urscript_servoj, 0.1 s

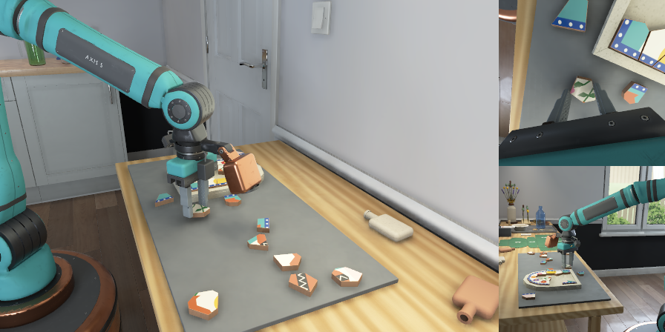R joints 64 0 116 0 64 16, 307 -501 813, 0 0 -100, 98 18 0, 42. Camera -158 -1074 1204, 69 62 -38, 67 -75 0
servoj([1.1155, -0.0083, 2.0261, 0.0034, 1.1174, 0.2765])
rq_move(157)

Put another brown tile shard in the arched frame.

servoj([1.0981, -0.0196, 1.9926, 0.0030, 1.1637, 0.2158])
rq_move(166)
